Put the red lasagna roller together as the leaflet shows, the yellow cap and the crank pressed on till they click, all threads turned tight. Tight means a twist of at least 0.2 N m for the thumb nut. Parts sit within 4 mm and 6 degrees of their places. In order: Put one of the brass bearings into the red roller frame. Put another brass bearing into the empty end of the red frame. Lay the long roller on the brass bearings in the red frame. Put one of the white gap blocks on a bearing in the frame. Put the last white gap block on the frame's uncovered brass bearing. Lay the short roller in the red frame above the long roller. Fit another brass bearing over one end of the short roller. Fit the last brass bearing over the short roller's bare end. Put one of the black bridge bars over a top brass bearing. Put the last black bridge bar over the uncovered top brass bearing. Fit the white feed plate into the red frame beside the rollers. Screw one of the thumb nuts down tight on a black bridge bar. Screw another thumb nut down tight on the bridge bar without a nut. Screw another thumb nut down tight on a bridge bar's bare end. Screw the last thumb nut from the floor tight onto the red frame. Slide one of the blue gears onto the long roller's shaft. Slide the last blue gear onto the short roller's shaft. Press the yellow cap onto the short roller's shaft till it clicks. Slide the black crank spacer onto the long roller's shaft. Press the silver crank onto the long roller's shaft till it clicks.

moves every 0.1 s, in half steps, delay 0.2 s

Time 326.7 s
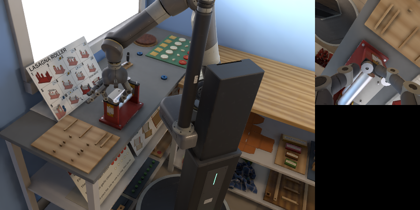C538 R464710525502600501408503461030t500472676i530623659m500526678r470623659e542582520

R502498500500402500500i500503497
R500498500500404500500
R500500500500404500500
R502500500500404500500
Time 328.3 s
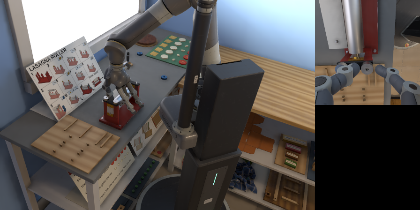C538 R465711525498600501584502446029t500473676i530622659m500525678r470622659e545581521

R500498500500520500500t500501500i500503497m500495500
R500498500500550500500t500499500m500495500e500500490
R500500500500578500500t500502500m500496499
R498500498500592500500t500506498i500501499m500492496r500500499
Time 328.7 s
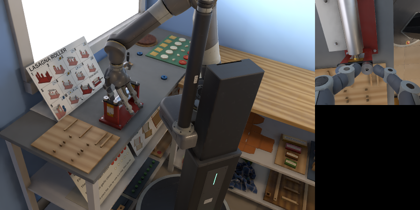C538 R465711525499600501571502429022t500475676i530621660m500521679r470622660e545581520

R498500502500596500500t500510497i500497503m500488495r500496503
R498500502500596500500i500493505m500487495r500493506
R498500500500596500500i500492506r500494505
R498500500500596500500i500492506m500486495r500495503
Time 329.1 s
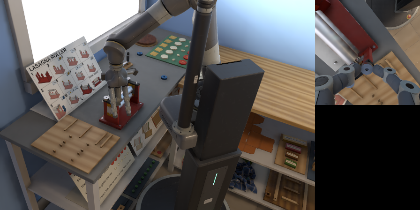C538 R465711525500600502506502400020t500476675i530617664m500520678r470615666e543582520

R500498502500594500500i500492505r500496503
R500498502500594500500i500494504r500498501
R500500502500598500500
R500500502500600500500i500495503
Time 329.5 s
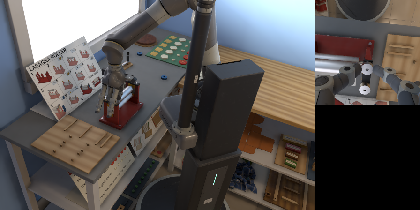C538 R465711525501600502444502417020t500476675i530608670m500520678r470607671e542582520

R500498502500600500500i500496502r500496502
R500498502500600500500r500494503
R500500502500600500500i500497501r500494503
R502500502500600500500i500496502r500494503
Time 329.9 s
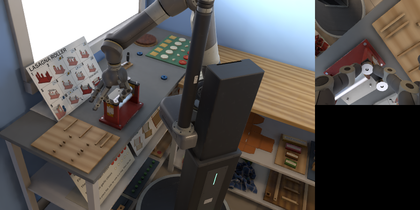C538 R464711525503600500401503489020t500476675i530603673m500520678r470605672e541582519

R502498502500598502500i500496502r500494503
R502498502500598502500i500496502r500495503
R502500502500596500500
R502500502500596500500
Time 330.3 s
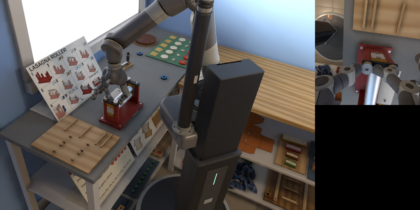C538 R464711525502600499416502554020t500476675i530599675m500520678r470599675e542582519

R502498500500596500500i500498501r500499500
R502498500500594500500
R502500500500596500500
R502498500500596500500i500499500m500487495r500499500
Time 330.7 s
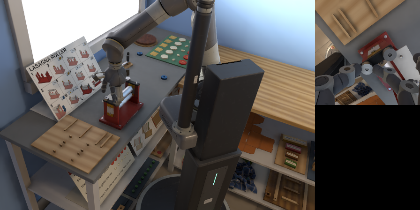C538 R465711525500600497484503599020t500476676i530596676m500520678r470596676e543582519

R502498500500594500500
R502500500502592500500
R502498498502592500500
R502498498500592500500
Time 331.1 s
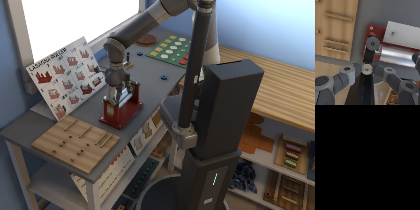C538 R465711526499600498547503588020t500476676i530595676m500520678r470595676e544582518

R502500498500592500500
R500502498500592500500
R500502498500586500500
R500502500500552500500
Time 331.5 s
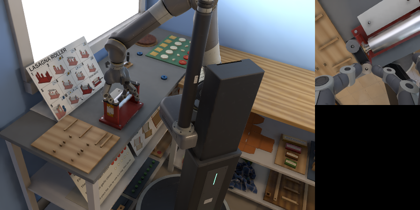C538 R465710525498600499593502537018t500477675i530595676m500518677r470595676e545581518

hold
R500504498500502500500
hold
hold
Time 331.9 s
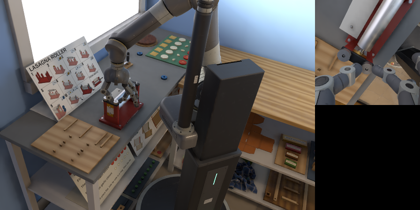C538 R465710525497600500600503505018t500477675i530595676m500519677r470595676e545581518

R500502498500480498500t500506498i500499500m500491497e495502493
R500500500500458498500t500502499i500499500m500497499
R500500500500436500500t500499500i500501500m500501500
R500496500500418500500t500497500i500501500m500502500
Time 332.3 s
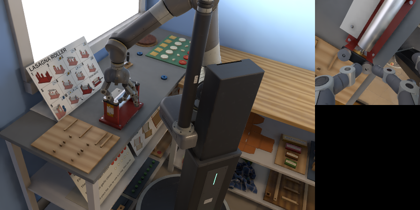C538 R465710525498600500599502515018t500477675i530594676m500519677r470595676e545581517

R500496500500410500500t500496500m500504500
R498498500500410500500t500496500
R498500502500410498500t500498500i500507497m500504500r500507497
R500500502500408498500i500517491m500503500r500516491
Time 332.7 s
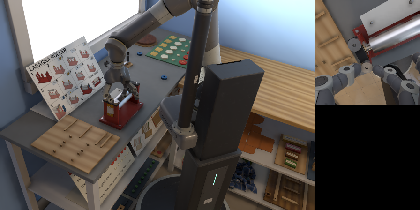C538 R465710525498600499565502576025t500474675i530596676m500522678r470595676e545581518

R500500500500406500500t500499500i500517490r500517490
R500500500498406500500t500499501i500514490r500516490
R500506500498406500500i500511491m500501501r500513491
R498514500500410500500i500511491m500501500r500511491
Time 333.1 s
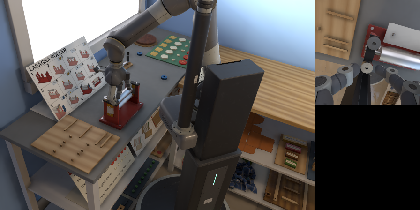C538 R465710526500600498507502600029t500473675i530611668m500525678r470610668e544582518

R498512500500440500500m500501500r500507494
R500504500500478500500i500505496r500505496
R502500500500496500500
hold
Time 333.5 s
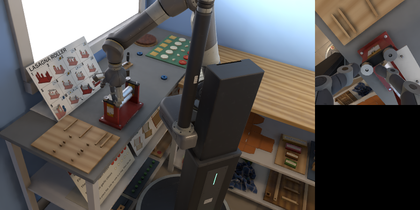C538 R464712526501600498454502589031t500472676i530623658m500526678r470623658e542582519

Rt500503500m500498500
R500500500500502500500t500505500m500495500
R500500498500504500500t500505500
R500500498500506500500t500505500m500495500
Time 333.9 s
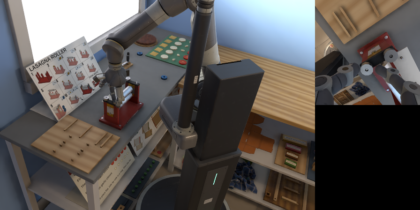C538 R465712526501600498454502589026t500475676i530625657m500524678r470625657e542582519

R500500500500508500500t500506498i500498501m500491497r500499501
R500500500500518500500t500517493i500494506m500474489r500496503
R500498500500530500500t500528486i500493506m500458477r500493506
R498498500500542500500t500533482i500492506m500453471r500493506
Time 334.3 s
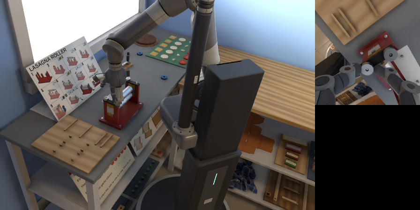C538 R465712525501600498462502592020t500477676i530622659m500521678r470623658e542582519

R498498500500552502500t500532483i500492506m500455472r500492506
R498496502500556502500t500533483i500492506m500453472r500492506
R498496502500556500500i500492505r500492506
R498496502500556500500i500492505r500492505
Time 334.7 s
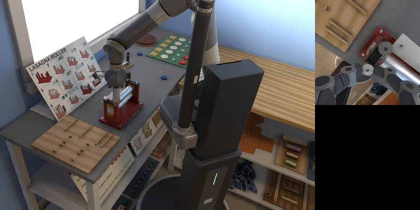C538 R465712525500600498503502600017t500479675i530611667m500519677r470613667e542582518

R500496502500556500500i500492505
R500496502500540502500i500492505
Ri500492504r500495503
Rr500494503
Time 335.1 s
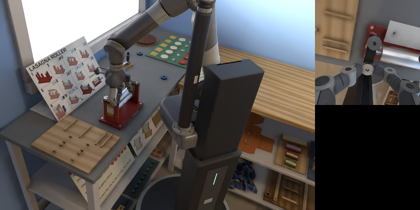C538 R465712525499600498534502594017t500479675i530602673m500520677r470605671e543582518

hold
Rt500527488i500497501m500460479
Rt500524491i500501500m500464484r500502499
Rt500497506i500511494m500492501r500511494
Rt500460509i500520489m500530507r500516490
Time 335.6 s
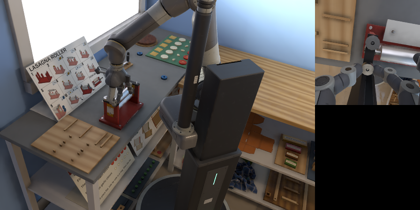C538 R465712525499600498534502594018t500478675i530596675m500520677r470600674e543582518

Rt500437502i500520488m500558503r500520486
Rt500442497i500515489m500564498
Rt500460492i500508493m500542494r500510492
Rt500480493i500507494m500521494
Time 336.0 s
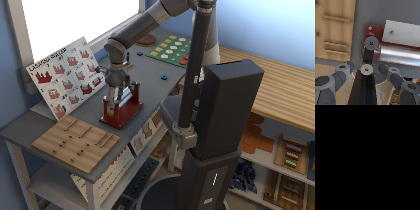C538 R465712525499600498535502594118t500428683i530618663m500569684r470621661e543582518

Rt500491496m500509497
Rt500498498m500500499
R500488500t500508499m500489500
R500474500t500510499m500488500
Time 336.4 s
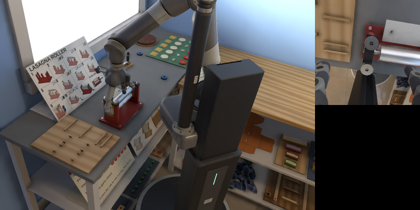C538 R465712525499600498535502594152t500410677i530625657m500589678r470624657e543582518

R500456500t500511499m500489499
R500446500t500508499m500490499
R500450500t500507500m500489500
R500462500t500506500m500488500
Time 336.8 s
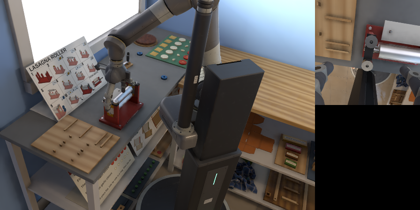C538 R465703525498600498535502594127t500423676i530625657m500573678r470624657e549581518

R500480500t500507500m500487500
Rt500508500m500488500
Rt500508499m500488500
Rt500508500m500488499
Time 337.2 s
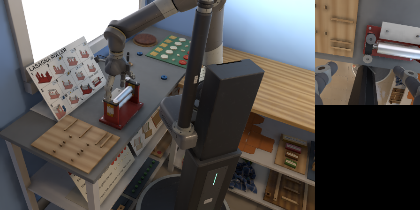C538 R465697525499600498535502594107t500429676i530625657m500560678r470624657e552580518

Rt500509500m500488494
Rt500510500m500488488
Rt500510500m500487484 B499500500
Rt500510500m500490489 B494500500
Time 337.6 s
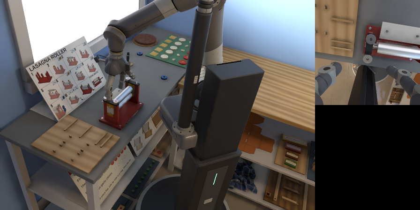C538 R465698525499600498535502594078t500440676i530625657m500541672r470624657e552580518

Rt500509499m500497494 B485500500
Rt500511492m500498498 B475500500
Rt500512487 B466500501
Rt500512484 B458500501
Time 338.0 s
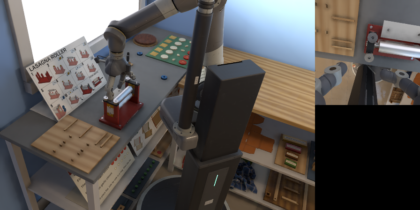C538 R466698522499600498535502594060t500450675i530625657m500533661r470624657e554580512

Rt500510491m500498499 B451500501
Rt500507501i500497502m500488496r500498502 B445500501
Rt500496504i500499500m500500501r500500499 B440500501
Rt500499497i500501499m500503501 B437500500
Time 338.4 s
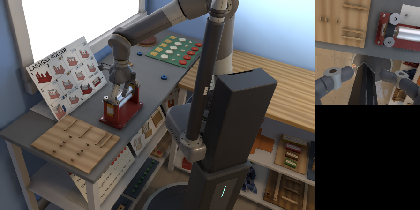C538 R474698503499600498535502594043t500465660i530625657m500531659r470624657e562580493

Rt500500495 B434500500
Rt500502498i500501500m500497499r500503497 B433500500
Rt500508498i500493506m500484493r500501499 B433500500
Rt500498500i500499501m500501500r500505495 B435500500
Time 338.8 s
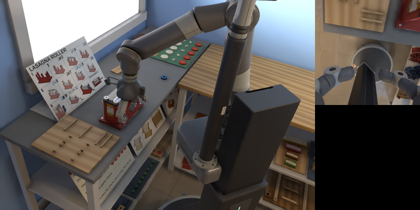C538 R487698473499600498535502594042t500465659i530626656m500530660r470620661e574580466

Rt500500499i500502498r500503497 B438500500
Ri500505496m500510504r500506494 B443500500
Ri500504497 B448500500
Ri500502498 B455500501
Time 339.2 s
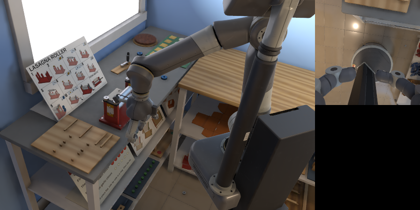C538 R496698450499600498535502594039t500466658i530622659m500529659r470618663e584580441

B463500501
Ri500501499 B471500500
B480500500
Ri500503497 B490500500
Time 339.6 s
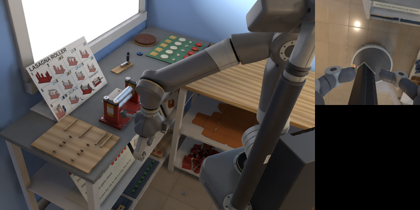C538 R504698433499600498535502594042t500466658i530623659m500531660r470619662e591580425

hold
hold
hold
hold
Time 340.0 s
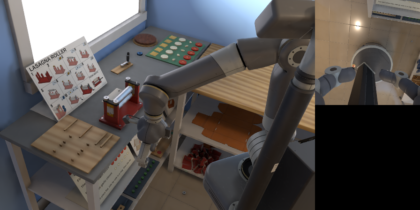C538 R505698429499600498535502594042t500466658i530623659m500531660r470619662e592580422

R508504518500494500500t500501500m500499500
R519510543500488500500
R532516568502480498500
R542522589502474498500
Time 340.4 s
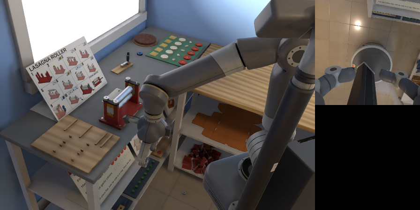C538 R506698432499600498531502595041t500467658i530622659m500531660r470619662e593580423

R546526602502470498500
R548526609502468498500
R550526609502468498500
R551528607503468497500
